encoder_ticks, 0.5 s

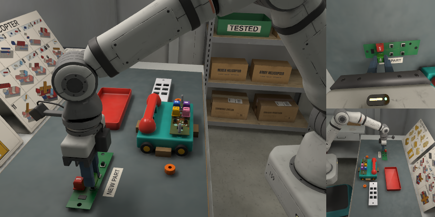R joints -7 34 87 0 60 18, 646 73 58, -1 0 -100, -19 -98 0, 18. Torso joints 391. Camera 547 511 464, -9 -86 -49, -100 10 2
1968,2429,3033,2050,2734,2254,18,391

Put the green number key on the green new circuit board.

1968,2451,3048,2051,2698,2254,10,391
